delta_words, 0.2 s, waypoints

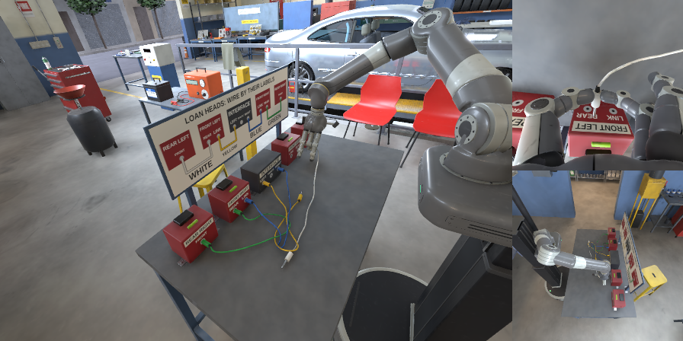R 231 589 996, -6 100 -1, -50 -4 -87, 8, tips 0 -17 158, 30 94 176, 0 14 160, -30 105 172. Base. Camera 679, -5 58 81, 100 8 0

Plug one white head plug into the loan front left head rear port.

R left 3 down 30 away 14 tipnear 1 cw 1 tipright 1 close 8t500511494i500500500m500482489r500503498 B500500500
